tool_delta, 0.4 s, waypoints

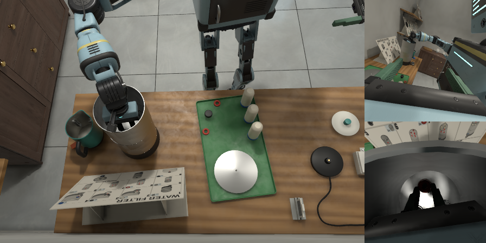R -250 928 334, 4 96 -27, -99 0 -16, 29. L 408 678 627, -99 9 -11, -12 -12 99, 110. Base. Camera 1148, -6 93 36, 100 6 0

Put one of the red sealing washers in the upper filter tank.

R500500500501501500512 L500500500
